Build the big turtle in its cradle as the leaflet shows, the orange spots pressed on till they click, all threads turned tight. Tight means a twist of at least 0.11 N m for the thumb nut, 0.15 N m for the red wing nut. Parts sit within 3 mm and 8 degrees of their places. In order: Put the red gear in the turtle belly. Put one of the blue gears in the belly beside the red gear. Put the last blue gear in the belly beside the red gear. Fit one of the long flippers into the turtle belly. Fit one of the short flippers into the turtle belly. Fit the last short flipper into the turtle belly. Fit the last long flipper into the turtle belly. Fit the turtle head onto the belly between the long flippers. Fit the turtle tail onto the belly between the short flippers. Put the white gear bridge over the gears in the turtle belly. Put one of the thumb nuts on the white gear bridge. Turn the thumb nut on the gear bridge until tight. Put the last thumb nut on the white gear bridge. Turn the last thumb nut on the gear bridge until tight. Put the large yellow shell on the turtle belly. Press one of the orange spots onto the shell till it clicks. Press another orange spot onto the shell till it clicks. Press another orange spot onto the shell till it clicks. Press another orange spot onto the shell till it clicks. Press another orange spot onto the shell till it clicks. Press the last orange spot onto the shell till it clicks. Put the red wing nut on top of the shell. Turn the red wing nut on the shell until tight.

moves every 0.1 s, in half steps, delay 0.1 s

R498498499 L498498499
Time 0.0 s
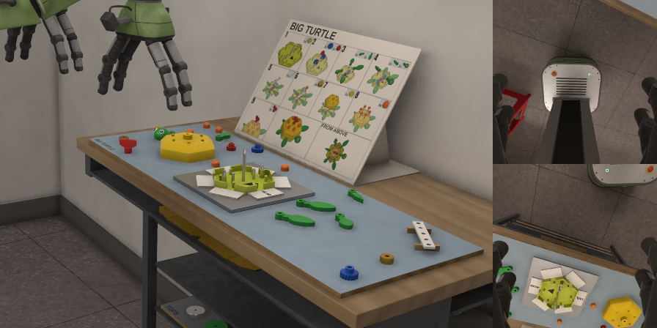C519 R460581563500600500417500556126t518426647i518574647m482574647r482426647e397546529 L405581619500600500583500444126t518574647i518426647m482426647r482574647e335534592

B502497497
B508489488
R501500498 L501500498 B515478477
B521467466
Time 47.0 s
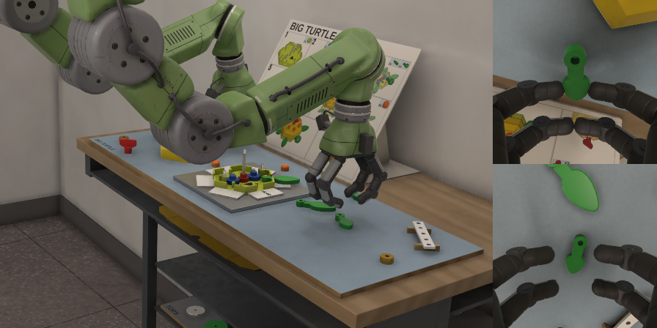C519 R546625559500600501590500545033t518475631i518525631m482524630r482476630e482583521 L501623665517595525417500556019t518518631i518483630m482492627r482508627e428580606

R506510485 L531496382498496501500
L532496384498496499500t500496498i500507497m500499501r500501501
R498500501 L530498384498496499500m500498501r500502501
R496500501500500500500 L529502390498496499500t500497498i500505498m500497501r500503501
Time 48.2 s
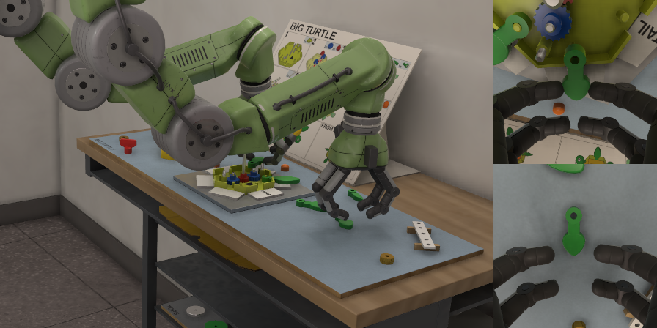C519 R549627554500600500595500530033t518475631i518525631m482524630r482476630e482584519 L513625621515595526414500551020t518519631i518483631m482489629r482511629e429583590

Lt500496498i500505498
Lm500501500r500499500
R498498501 L496498501
Li500506498
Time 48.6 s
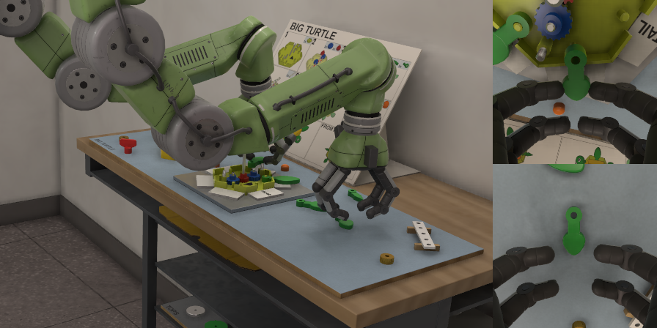C519 R549627554500600500595500530033t518475631i518525631m482524630r482476630e482584519 L513625621515596525414500551020t518519631i518483630m482489629r482511629e429583590

hold
hold
R496508499501504498500 L500502500500496500500
R496520499501506498500 L502504501500494500500
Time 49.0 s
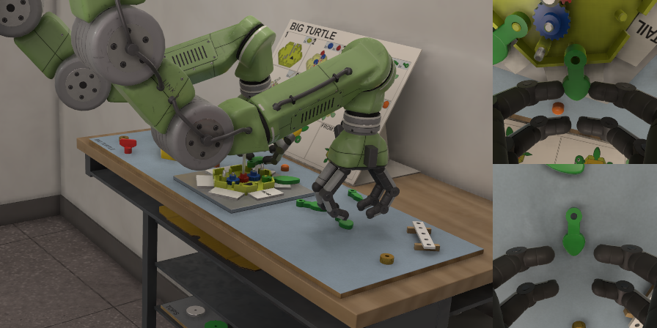C519 R549628554500600500595500530033t518475631i518525631m482524630r482476630e482583519 L513625621515596525414500551020t518519631i518483631m482489629r482510629e429583591

R498526499 L500508500
R498526499500502500500 L498510499
R498520499 L498512499
R498512499 L498510499i500505498m500499500r500501500
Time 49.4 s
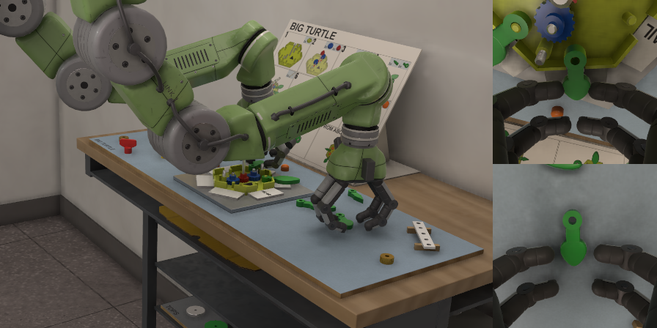C519 R548634554500600500596500527033t518475631i518525631m482524630r482476630e481585519 L513628621515596526413500549020t518519631i518483631m482489629r482510629e430583590

R498504499 L498508499
L498508501
hold
hold
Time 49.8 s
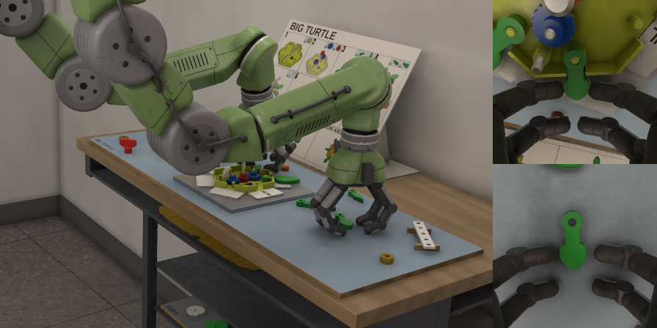C519 R548634554500600500596499527033t518475631i518525631m482524630r482476630e481585518 L513630622515596526413500549020t518519630i518483631m482489629r482511629e429583590

Rt500504500i500497500m500498501r500502501 L498498499m500501499r500499499
Rt500506500i500491500m500492501r500508501 Lt500499500i500502500m500501500r500499500
Ri500489500m500495500r500505500 L498496499t500501500i500499500m500499500r500501500
Ri500495500m500495500r500505500 L498492501t500501500m500498501r500502501
Rt500498500r500503500 L498480501500502500500t500502499i500498499m500497500r500503500
